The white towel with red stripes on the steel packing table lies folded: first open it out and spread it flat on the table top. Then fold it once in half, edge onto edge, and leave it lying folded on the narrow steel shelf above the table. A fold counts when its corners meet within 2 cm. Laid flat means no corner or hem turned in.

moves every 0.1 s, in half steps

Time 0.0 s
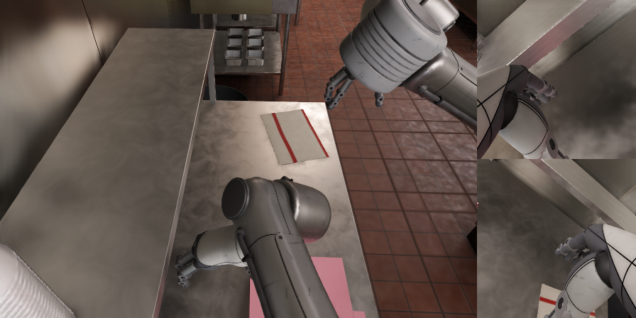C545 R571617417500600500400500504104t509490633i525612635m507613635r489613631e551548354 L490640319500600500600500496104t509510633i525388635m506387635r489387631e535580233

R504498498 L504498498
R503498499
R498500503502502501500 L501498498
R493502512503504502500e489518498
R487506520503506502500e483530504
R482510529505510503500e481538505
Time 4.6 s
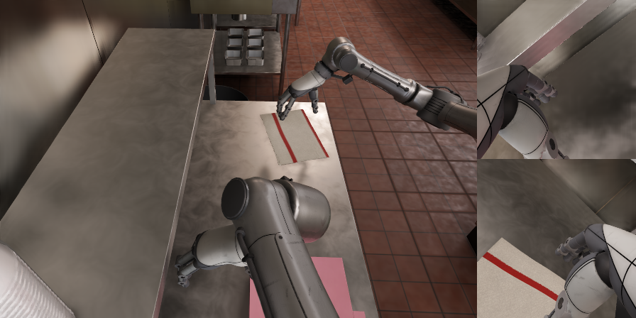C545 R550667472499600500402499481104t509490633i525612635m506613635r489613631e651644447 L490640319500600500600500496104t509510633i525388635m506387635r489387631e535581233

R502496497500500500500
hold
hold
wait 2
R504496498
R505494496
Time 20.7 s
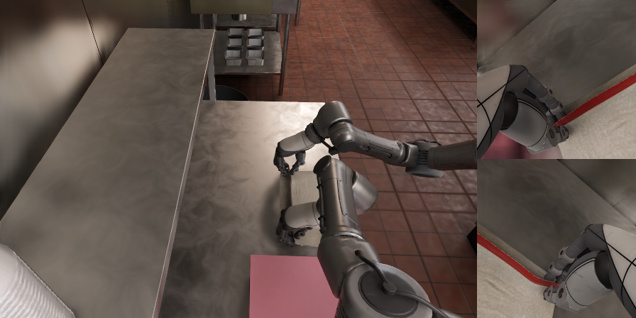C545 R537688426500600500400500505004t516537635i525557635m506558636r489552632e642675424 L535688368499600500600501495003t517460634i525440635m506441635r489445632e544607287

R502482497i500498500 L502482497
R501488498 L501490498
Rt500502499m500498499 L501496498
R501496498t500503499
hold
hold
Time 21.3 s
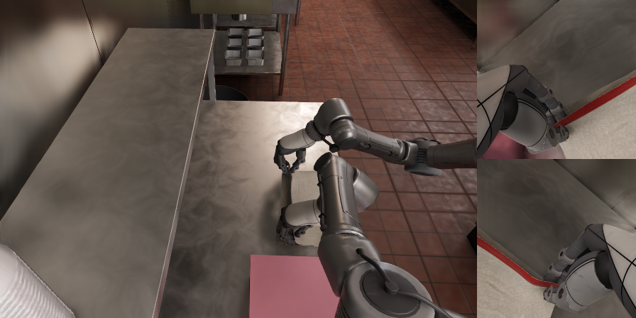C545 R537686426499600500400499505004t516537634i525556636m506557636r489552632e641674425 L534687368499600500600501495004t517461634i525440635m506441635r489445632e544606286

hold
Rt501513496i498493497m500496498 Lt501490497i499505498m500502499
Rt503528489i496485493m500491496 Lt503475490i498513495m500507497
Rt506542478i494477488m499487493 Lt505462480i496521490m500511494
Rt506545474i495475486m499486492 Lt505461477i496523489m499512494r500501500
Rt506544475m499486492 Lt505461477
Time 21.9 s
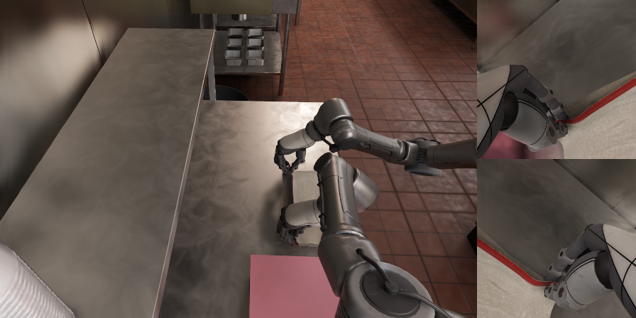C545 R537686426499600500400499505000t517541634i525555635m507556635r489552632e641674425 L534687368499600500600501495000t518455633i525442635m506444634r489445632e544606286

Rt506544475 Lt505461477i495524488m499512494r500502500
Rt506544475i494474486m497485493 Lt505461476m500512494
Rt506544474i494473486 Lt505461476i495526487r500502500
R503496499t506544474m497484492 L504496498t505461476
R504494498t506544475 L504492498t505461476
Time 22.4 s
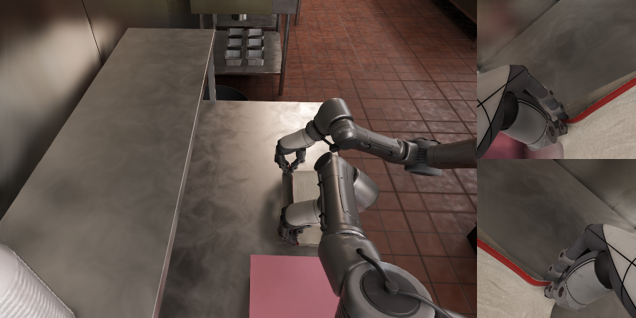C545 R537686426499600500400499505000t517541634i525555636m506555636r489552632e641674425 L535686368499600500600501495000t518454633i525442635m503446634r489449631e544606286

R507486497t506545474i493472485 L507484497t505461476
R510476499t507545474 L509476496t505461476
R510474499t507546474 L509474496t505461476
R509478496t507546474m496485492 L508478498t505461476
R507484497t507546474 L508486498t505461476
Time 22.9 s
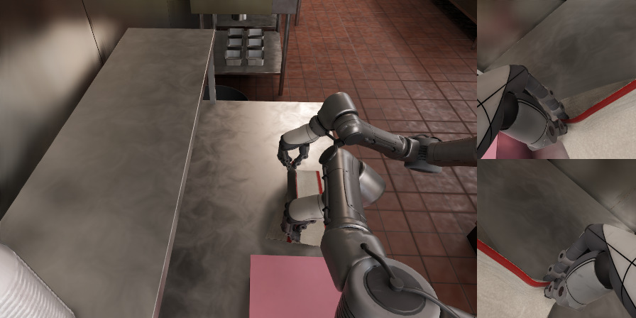C545 R539681426499600500400499505000t517541634i525555636m509555636r489552632e642673427 L536681368499600500600501495000t518454633i526442635m503446634r489449631e543602286

Rt507546473 Lt505461476
Rt507546473m497484491 Lt505461476
Rt507546473 L501498498t505461476
Rt507546473 Lt505461476
Rt507546473 Lt505461476
Rt507546473m501484491 Lt505461476
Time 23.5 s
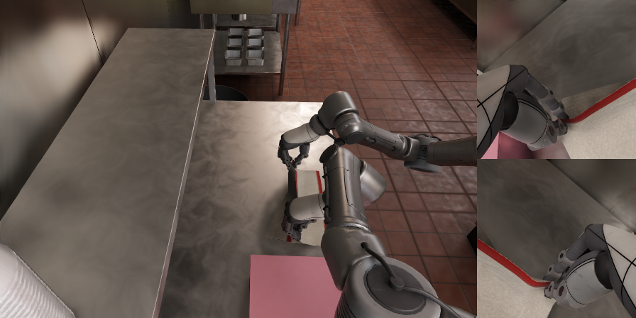C545 R539681426499600500400499505000t517541634i525555636m505555636r489552632e642672427 L537681368499600500600501495000t518454633i526442635m503446634r489449631e543602286

Rt506545475i492473486 Lt505461476
Rt504533484i495483491m501492494r500506500 Lt505461476
Rt500507496i499506500m501508498r500512500 Lt505461476
Rt498488500i499518500m501517499r500525502 Lt505461476
Rt497484500i499519500m501516499r500518500 Lt505461476
Rt497481501i498518498m501514500 Lt505461476
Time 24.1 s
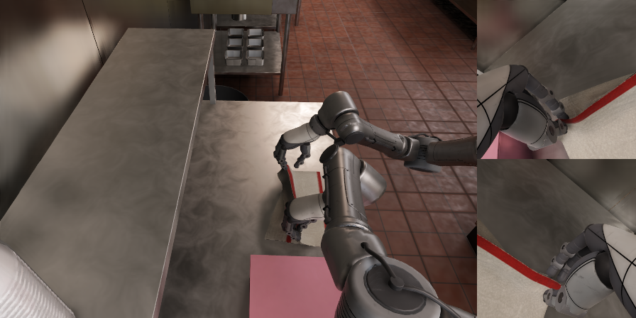C545 R539681426499600500400499505019t516534634i525569636m506570635r489573633e642672427 L537681368499600500600501495000t518454633i526442635m503446634r489449631e543602286

Rt499492501i499507500m500506501 Lt505461476
Ri499501500m500502501r500501499 Lt505461476
Rm500499501 Lt505461476
Rt500501500m500499500 Lt505461476
Rt500501500 Lt505461476
Lt505461476
Lt505461476
Lt505461476
Lt505461476
Lt505461476
Lt505461476
Lt505461476
Lt505461476
Lt505461476
Lt505461476
Lt505461476
Lt505461476
R504498498 Lt505461476
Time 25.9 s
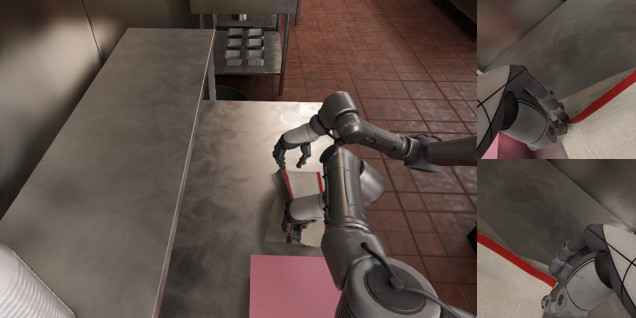C545 R539681426499600500400499505032t515527634i524575635m506575635r489575631e642672427 L537681368499600500600501495000t518454632i526442635m503446634r489449631e543602286

R515498495 Lt505461476
R528500493 Lt505461476
R547506489 Lt505461476
R558514486 Lt505461476
R552524487 Lt505461476
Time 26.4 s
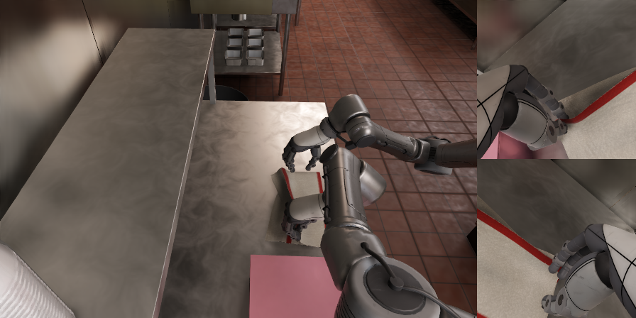C545 R548683424499600500400499505032t515527634i524575635m506575635r489575631e651673425 L537681368499600500600501495000t518454632i526442635m503446634r489449631e543602286

R541532490 Lt505461476
R524534491 Lt505461476
R512532496e518514478 Lt505461476
R511522497e512510484 L506498499t505461476
R517512496e516506489 L511498497t505461476
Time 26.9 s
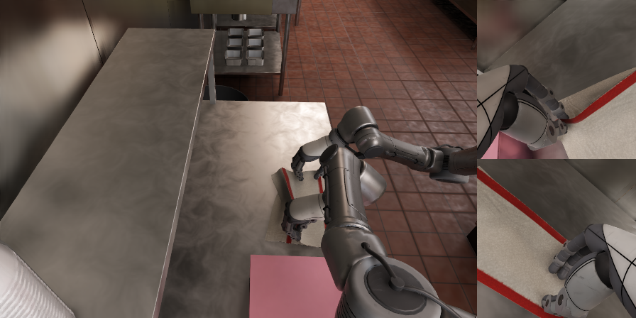C545 R554691423499600500400499505031t515528634i524575635m506575635r489575631e660676419 L537681368499600500600501495000t518454632i526442635m503446634r489449631e543602286

R528508496t500499500 L520498498t505461476
R537508497 L525498497t505461476
R542508497t499496500 L528498496t505461476
R543506496t499495501i501499500 L529498499t505461476
R535502496t499494501 L524498499t505461476
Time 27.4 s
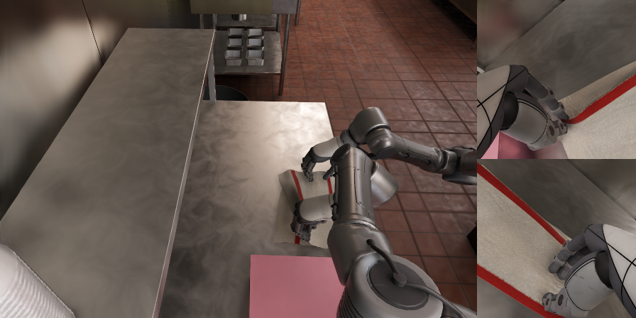C545 R563691422499600500400499505030t515529633i525575635m506575635r489575631e669675417 L543681367499600500600501495000t518454633i526442635m503446634r489449631e544602288

R523492497 L517498499t505461476
R506476499t499496501 L508498498t505461476
R488458500t500499500 L504498498t505461476
R467454503t500502500 Lt505461476
R452462506 Lt505461476
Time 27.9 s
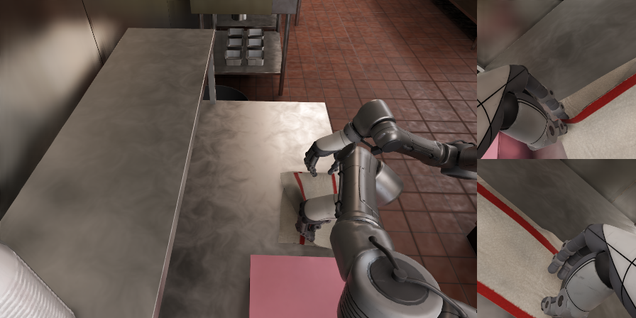C545 R562684423499600500400499505034t514525634i525574635m506575635r489575631e666673422 L545681367499600500600501495000t518454632i526442635m503446634r489449631e544602288

R438474509 Lt505461476
R434484509e424498521 Lt505461476
R447488505e439502512 Lt505461476
R467492503 Lt505461476
R486494501 Lt505461476
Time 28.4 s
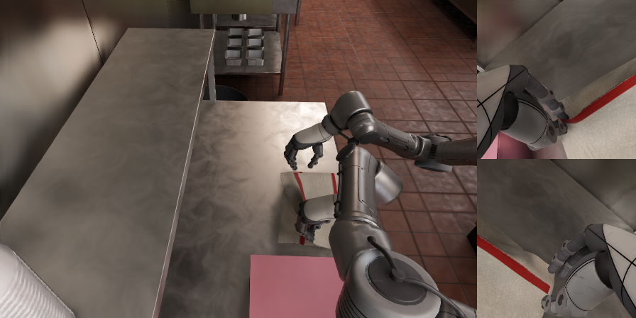C545 R547680425500600500400500505032t515526634i525574635m506575635r489575631e649672427 L545681367499600500600501495000t518454633i526442635m503446634r489449631e544602288

Lt505461476
Lt505461476
Lt505461476
Lt505461476
Lt505461476
R502498497 L504496498t505461476
R502498492 L504492498t505461476
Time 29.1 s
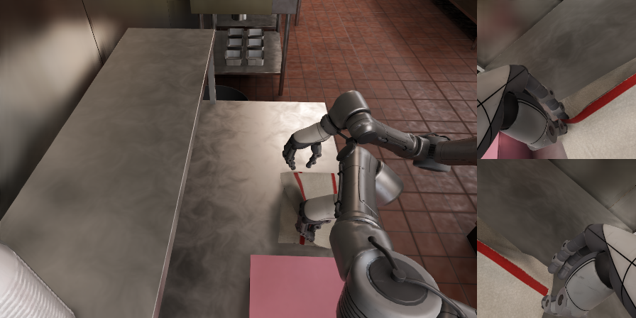C545 R547680425499600500400499505032t515526634i525574635m506575635r489575631e649672427 L545681367499600500600501495000t518454632i526442635m503446634r489449631e544602288

R501498487 L507484497t505461476
R500500481 L509478496t505461476
R499500478 L509474496t505461476e500492500
R499498478 L511472497t505461476e500494500
R500498481 L508476498t505461476
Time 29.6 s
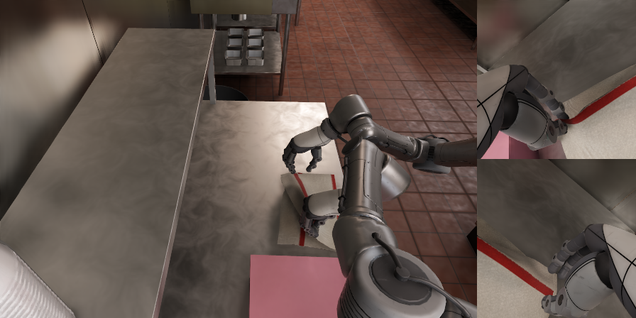C545 R546680421499600500400499505032t515526634i525574635m506575635r489575631e648673426 L547676367499600500600501495000t518454632i526442635m503446634r489449631e544599288

R501500487 L506482499t505461476
R501500491 L504488498t505461476
L504494498t505461476
Lt505461476
Lt505461476
Lt505461476
Lt505461476
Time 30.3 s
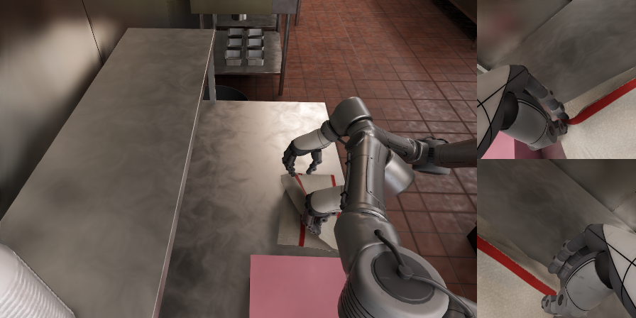C545 R546681419499600500400499505032t515526634i525574635m506575635r489575631e647673425 L548673367499600500600501495000t518454633i526442635m503446634r489449631e544598288

R502500497496498500500 Lt505461476
R500506496490498501500 Lt505461476
R501514494485496502500 Lt505461476
R501518491478494501500 Lt505461476
R501520491477494500500 Lt505461476
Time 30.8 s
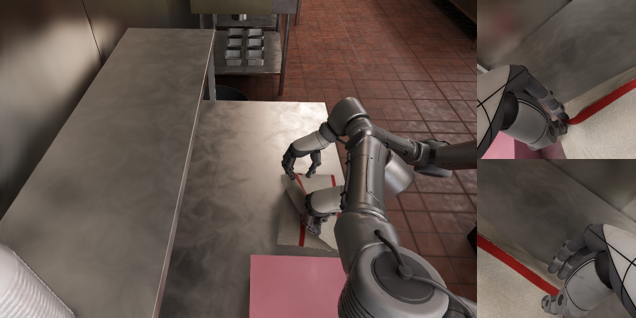C545 R546684417499599488400500502032t515526634i525574635m506575635r489575631e649674424 L548673367499600500600501495000t518454632i526442635m503446634r489449631e544598288

R500520493477496500500 Lt505461476
R500518493481496500500 Lt505461476
R501510494487498502500 Lt505461476
Lt505461476
Lt505461476
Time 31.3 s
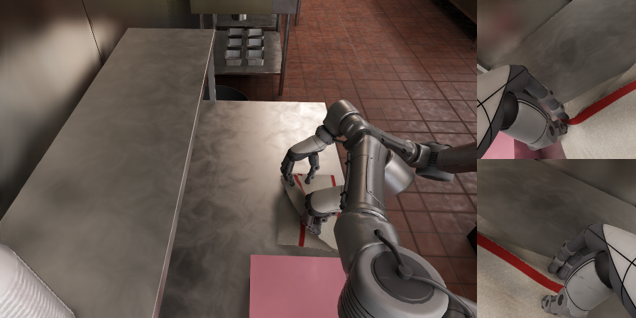C545 R545688416500597474400499499032t515526634i525574635m506575635r489575631e650676422 L548673367499600500600501495000t518454633i526442635m503446634r489449631e544598288

R501498498 Lt505461476
Lt505461476
Lt505461476
Lt505461476
Rt501504500i499496500m500496500r500497500 Lt505461476
Rt501506500i499495500m500495500r500496500 Lt505461476
Ri500495500m500495500r500496500 Lt505461476
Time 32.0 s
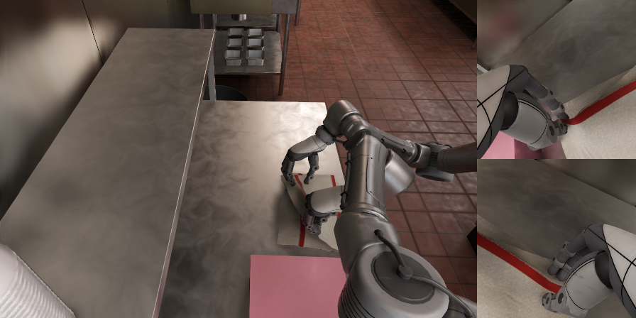C545 R545688416499597474400499499024t515531634i525570635m506571635r489572631e650676422 L548673367499600500600501495000t518454632i526442635m503446634r489449631e544598288

Rt501505500i500495500m500495500r500496500 Lt505461476
Rt501505500i500495500m500495500r500496500 Lt505461476
Ri500495500m500495500r500496500 Lt505461476
Rt501505500i500494500m500495500r500496500 Lt505461476
Rt501505500i500495500m500495500r500496500 Lt505461476
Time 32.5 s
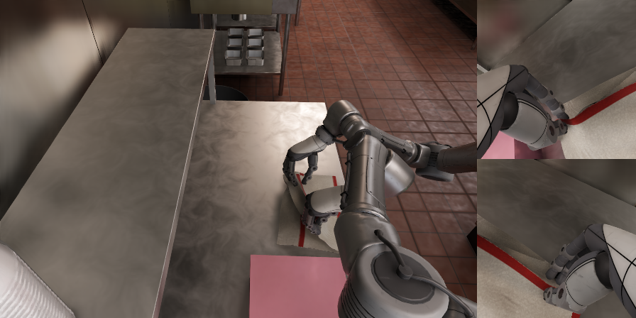C545 R545688416499597474400499499010t516537634i525563636m506564636r489566631e650676422 L548673367499600500600501495000t518454632i526442635m503446634r489449631e544598288

Ri500494500m500495500r500496500 Lt505461476
Rt501505500i500494500m500495500r500496500 Lt505461476
Rt501505500i500494500m500494500r500496500 Lt505461476
Ri500494499m500494500r500496500 Lt505461476
Rt501505500i500494499m500494500r500496500 Lt505461476
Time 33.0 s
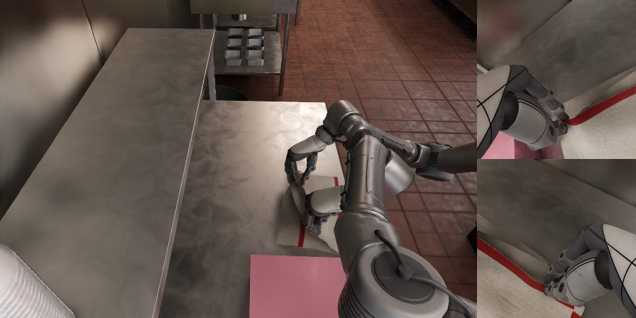C545 R545688416499597474400499499000t517543635i525555636m506556636r489560631e650676422 L548673367499600500600501495000t518454633i526442635m503446634r489449631e544598288

Rt501505500m500494499r500496500 Lt505461476
Rt501507500r500496500 Lt505461476
Rt501512496i498494498m500496498r500494500 Lt505461476
Rt504530486i495484493m499491495r500494500 Lt505461476
Rt506544474i492475487m498486492 Lt505461476
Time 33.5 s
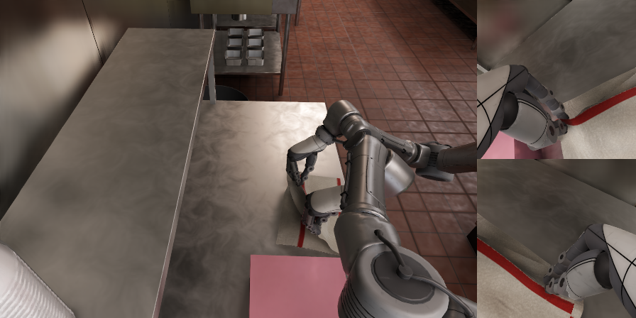C545 R545688416499597474400499499000t518547635i525555636m506552635r489552631e650676422 L548673367499600500600501495000t518454633i526442635m503446634r489449631e544598288

Rt507546471i491472485m498485492 Lt505461476
Rt506544472 Lt505461476
Rt506543472 Lt505461476
Rt506542473i490472485 Lt505461476
Rt506542473 Lt505461476
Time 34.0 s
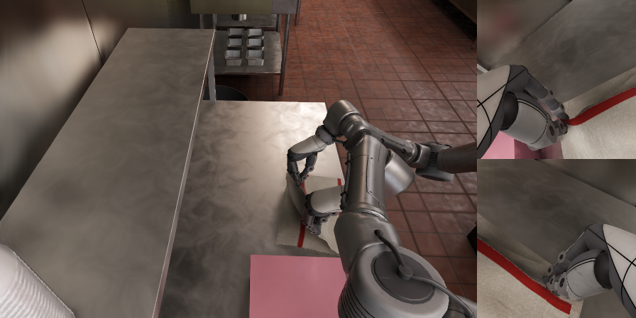C545 R545688416499597474400499499000t519551634i527555636m507547634r489551631e650676422 L548673367499600500600501495000t518454632i526442635m503446634r489449631e544598288

Rt506542473 Lt505461476
Rt506542473 Lt505461476
Rt499495501i498500500m500508502r500504500 Lt505461476
Lt505461476
Rt499496501i498499499 Lt505461476
Rt500497500i499498499 Lt505461476
R503496499t501503499i499495498m500504502 Lt505461476
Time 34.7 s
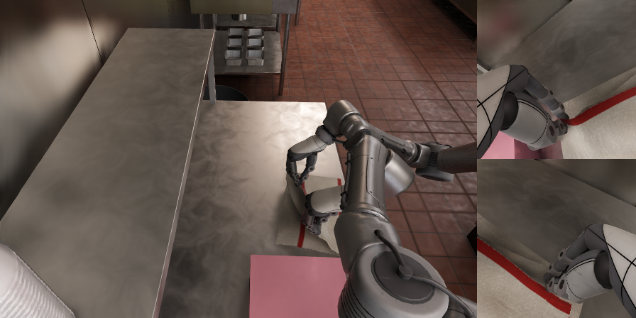C545 R545688416499597474400499499000t518548634i526558636m506550633r489555631e650676422 L548673367499600500600501495000t518454632i526442635m503446634r489449631e544598288

R506488499504500500500t501504498i499494498 Lt505461476
R507478500512502500500t500502499i499495498 Lt505461476
R512466500516502500500t500499500i499497499m500505502 Lt505461476
R513458501519504500500t500499500 Lt505461476
R515454502522504499500i499496499m499505502e489488519 Lt505461476
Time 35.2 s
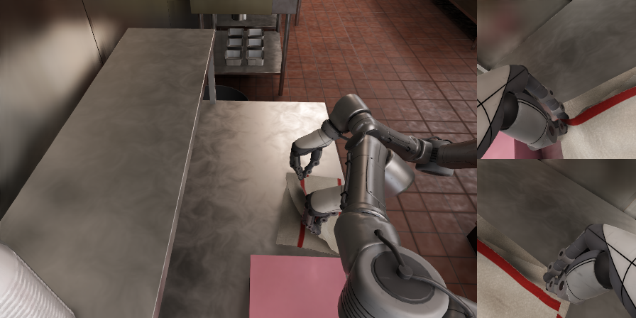C545 R548680417499599487400499502000t518549633i527558637m506551633r489555631e650673425 L548673367499600500600501495000t518454632i526442635m503446634r489449631e544598288

R513454501522504499500t500500499 Lt505461476
R512462500519504500500 Lt505461476
R509472501514502499500i499497499m500502501 Lt505461476
R507484500507502500500 Lt505461476
Rm501500500 Lt505461476
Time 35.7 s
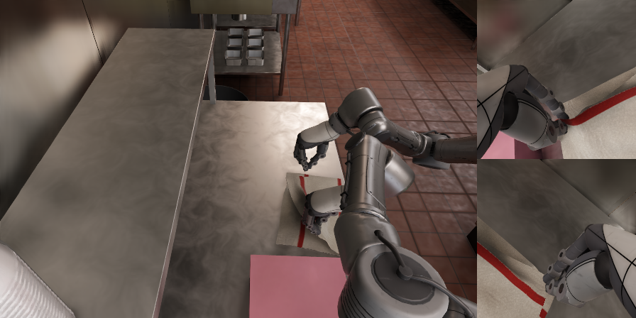C545 R550673418499600500400499504000t518546633i526556636m505555635r489555631e648670429 L548673367499600500600501495000t518454632i526442635m503446634r489449631e544598288

Lt505461476
Rm501499500 Lt505461476
R502496497m500499500 Lt505461476
R501498498t500499500i500501500m500502500r500503501 Lt505461476
R501502498t498487501i501511501m500511501r500511501 Lt505461476
R501506498t496475501i501522502m501523502r500522501 Lt505461476
R501510498t495472500i500523500m500526500r500526500 Lt505461476
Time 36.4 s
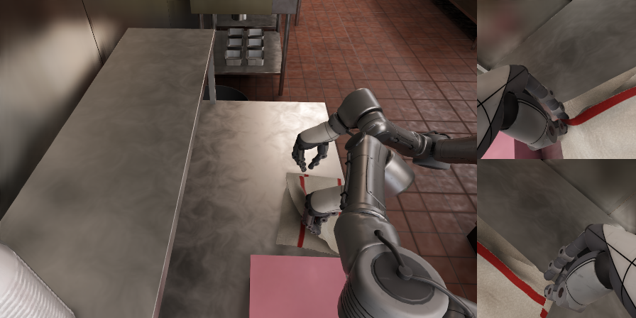C545 R550674418499600500400499504013t516536634i527566637m506565636r489566632e648671429 L548673367499600500600501495000t518454633i526442635m503446634r489449631e544598288

R500514500t497481500i499519499r500518499 Lt505461476
R498516499i498510498r500509499 Lt505461476
R498518499t500498500m500503500 Lt505461476
R500518500 Lt505461476
R500516500 Lt505461476
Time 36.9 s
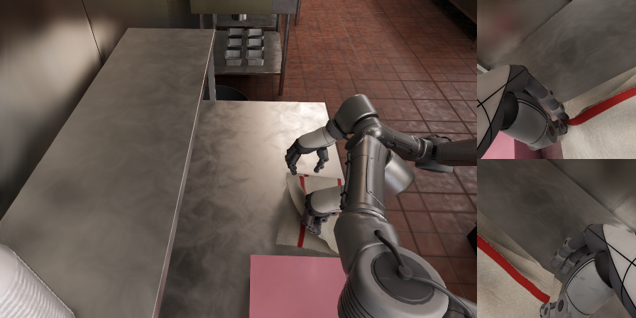C545 R549678418499600500400499504051t513517634i525584636m506583635r489584631e650672427 L548673367499600500600501495000t518454633i526442635m503446634r489449631e544598288

R498516499t500501500i500499500 Lt505461476
R498516499 Lt505461476
R498516499 Lt505461476
R498516499 Lt505461476
R501518498 Lt505461476
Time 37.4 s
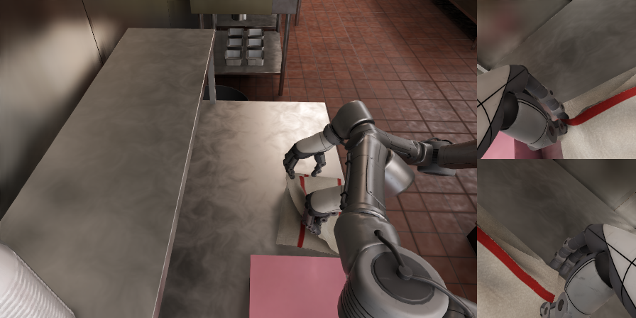C545 R548684419499600500400499504049t513518634i525584636m506583635r489584631e651674425 L548673367499600500600501495000t518454632i526442635m503446634r489449631e544598288

R501518498 Lt505461476
R500518500 Lt505461476
R500520500 Lt505461476
R501520498 Lt505461476
R502518497 Lt505461476
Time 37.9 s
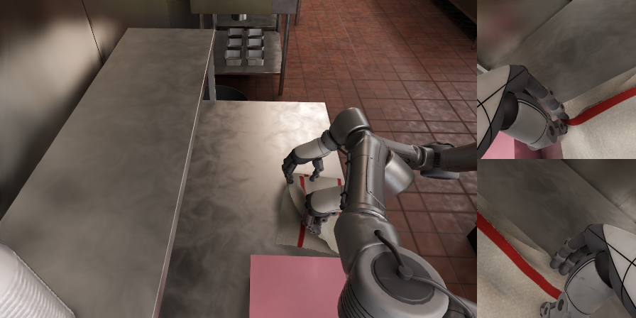C545 R548690419499600500400499504049t513518634i525584636m506583635r489584631e653676422 L548673367499600500600501495000t518454633i526442635m503446634r489449631e544598288

R502512497 Lt505461476
R502508497 Lt505461476
Lt505461476
Lt505461476
Rm501501500 Lt505461476
Lt505461476
Rt500503500i500496500m500497500r500496500 Lt505461476
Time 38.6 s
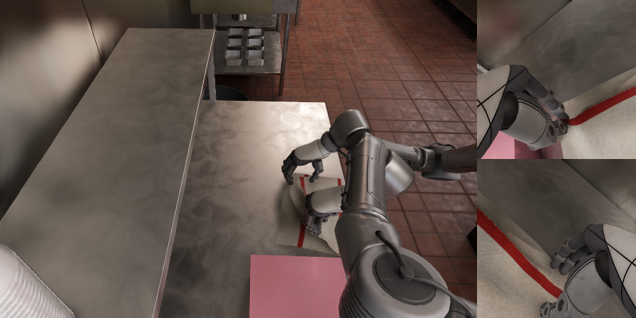C545 R548691419499600500400499504050t513518634i525583635m507583635r489584631e653676422 L548673367499600500600501495000t518454633i526442635m503446634r489449631e544598288

R504508498t501506501i500493500m500493501r500493500 Lt505461476
Rt502510501i500489500m500490501r500490500 Lt505461476
Rt502511500i500488500m500489500r500489500 Lt505461476
Rt502512500i500488500m500489500r500489500 Lt505461476
Rt502513500i500494500m500494500r500495500 Lt505461476
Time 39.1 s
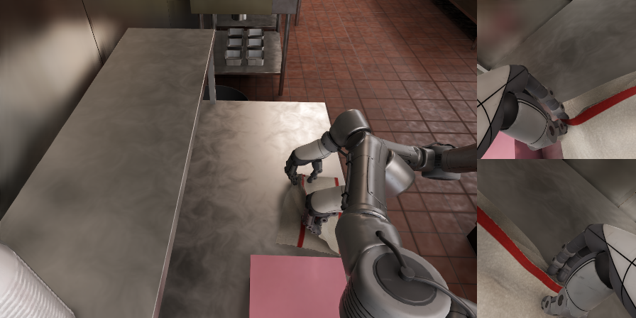C545 R548691419499600500400499504029t514526634i525571636m507570635r489570631e653676422 L548673367499600500600501495000t518454633i526442635m503446634r489449631e544598288

Rt502511500i500494500m500495500r500495500 Lt505461476
Rt501508498i499493498m500497499r500495500 Lt505461476
Rt502524491i498482495m500490497r500491500 Lt505461476
Rt504537482i496475490m499486495r500492500 Lt505461476
R503508499t504532485i497480492m499489496 Lt505461476
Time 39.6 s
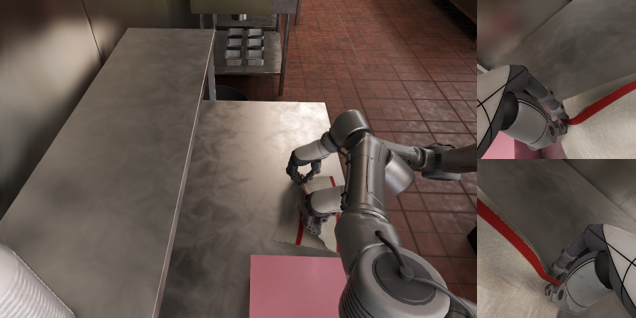C545 R548691419499600500400499504002t517541632i520559634m506560633r489559632e653676422 L548673367499600500600501495000t518454633i526442635m503446634r489449631e544598288

R507506500t502525489i499485493 Lt505461476
R508506498t502521491i503486495m500495498r500498500 Lt505461476
R509506496t501516494i501488496m500495499r500498500 Lt505461476
R509506496t500511496i500491497m500495499r500497500 Lt505461476
R511508497t500507498i499493498m500496499 Lt505461476
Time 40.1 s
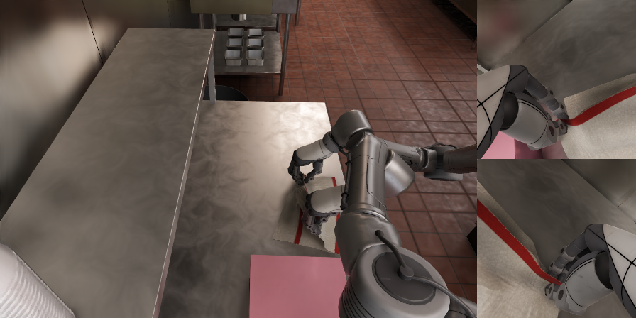C545 R549691419498600500400498504002t517541632i524559634m506561635r489556632e655676421 L548673367499600500600501495000t518454632i526442635m503446634r489449631e544598288

R510508499t500504499i499495499m500497499 Lt505461476
R510508499t499502500i500497500m500498500 Lt505461476
R510508499t499501500 Lt505461476
R510508499t499500501i500499500r500499500 Lt505461476
R511508497 Lt505461476
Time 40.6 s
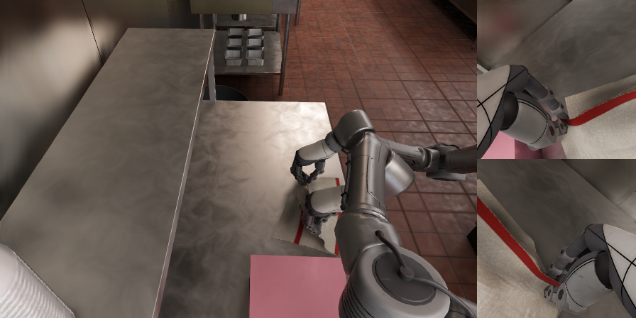C545 R551691419498600500400498504003t517539633i524558635m506560635r489555632e656676421 L548673367499600500600501495000t518454633i526442635m503446634r489449631e544598288

R511508497t500499500 Lt505461476
R510508499m500499500r500499500 Lt505461476
R510508499t500499500 Lt505461476
R508506498 Lt505461476
R508502498t500499501i501500500 Lt505461476
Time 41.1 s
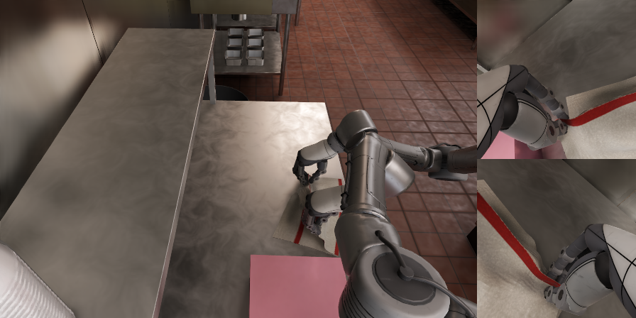C545 R552691419499600500400499504004t517538633i524558635m506559635r489554632e658676421 L548673367499600500600501495000t518454633i526442635m503446634r489449631e544598288

R506496499 Lt505461476
R503488499 Lt505461476
R503480499 Lt505461476
R504478498r500499499 Lt505461476
R502480497 Lt505461476
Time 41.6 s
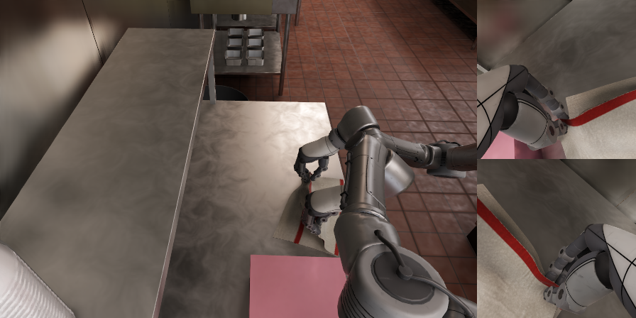C545 R553687419499600500400499504005t516537634i525558635m506559635r489553631e658675423 L548673367499600500600501495000t518454633i526442635m503446634r489449631e544598288

R501484498 Lt505461476
R501490498 Lt505461476
Lt505461476
Lt505461476
Lt505461476
Lt505461476
Ri500501500r500501501 Lt505461476
Rt500499500i500504500m500503500r500507501 Lt505461476
Rt500498500i500508500m500507500r500509500 Lt505461476
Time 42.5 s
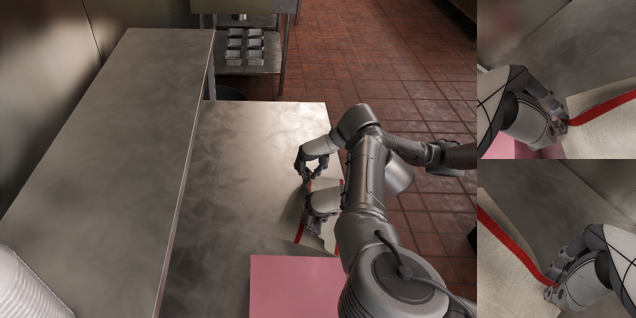C545 R553686419499600500400499504006t516537634i525559635m506559635r489555632e657674424 L548673367499600500600501495000t518454632i526442635m503446634r489449631e544598288

Rt500497500i500508500m500508500r500509500 Lt505461476
Rr500509500 Lt505461476
Lt505461476
Lt505461476
Lt505461476
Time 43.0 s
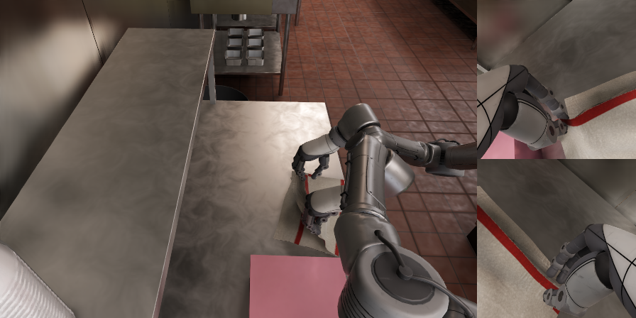C545 R553686419499600500400499504017t516534634i525567635m506567635r489567631e657674424 L548673367499600500600501495000t518454632i526442635m503446634r489449631e544598288

Rr500501500 Lt505461476
Lt505461476
Lt505461476
Lt505461476
Lt505461476
Lt505461476
Lt505461476
R502496497t499496500i500505500m500504500r500504500 Lt505461476
R500494496498500499500t499492500i500508500m500508500r500508500 Lt505461476
